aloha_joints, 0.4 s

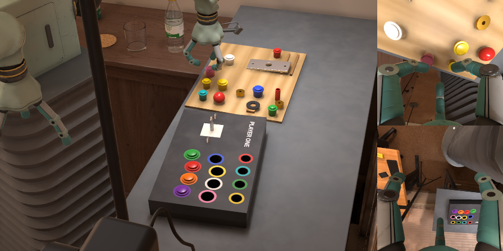R joints 103 42 -72 138 -107 125 146, 305 -168 275, 0 0 -100, 0 100 0, 142, tips 0 -82 147, 71 41 147, -71 41 147. L joints 52 111 -81 128 -116 72 -16, 202 515 69, 0 0 -100, 96 -27 0, 47, tips 0 31 133, 27 -16 132, -27 -16 133. Torso joints 411. Base. Camera 1208 -625 1022, -55 57 -61, 74 67 -5
[0.909, 1.935, -1.406, 2.233, -2.028, 1.261, -0.274, 0.33, 0.000, 0.031, 0.133, 0.027, -0.016, 0.132, -0.027, -0.016, 0.133, 1.795, 0.738, -1.252, 2.402, -1.869, 2.180, 2.541, 1.00, 0.000, -0.082, 0.147, 0.071, 0.041, 0.147, -0.071, 0.041, 0.147, 0.411, 0.000, 0.000, 0.000]

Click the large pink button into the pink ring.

[0.904, 1.967, -1.504, 2.156, -1.991, 1.142, -0.298, 0.33, 0.000, 0.031, 0.133, 0.027, -0.016, 0.132, -0.027, -0.015, 0.133, 1.799, 0.739, -1.252, 2.398, -1.866, 2.183, 2.536, 1.00, 0.000, -0.082, 0.147, 0.071, 0.041, 0.147, -0.071, 0.041, 0.147, 0.408, 0.000, 0.000, 0.000]
